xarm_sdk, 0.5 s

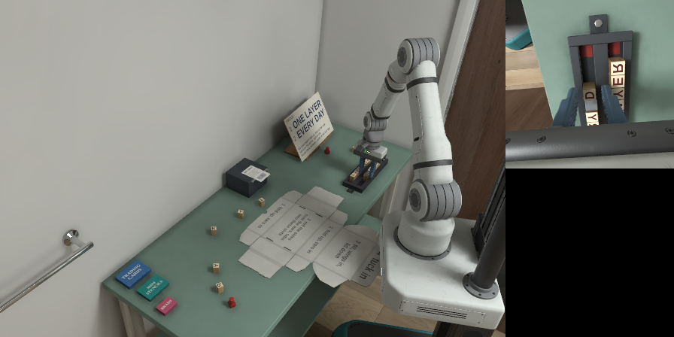R 213 -419 48, 0 1 -100, 91 -42 0, 31. Base. Camera 365 1089 1123, 15 -79 -59, -98 -19 1
arm.set_servo_cartesian([213.0, -418.9, 48.2, -179.8, -0.5, 64.9])
arm.set_gripper_position(237)
base.move(0.0, 0.0, 0.0)

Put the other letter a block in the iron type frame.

arm.set_servo_cartesian([285.8, -328.5, 70.8, -179.6, -0.5, 71.2])
base.move(-0.1, 0.0, 0.0)
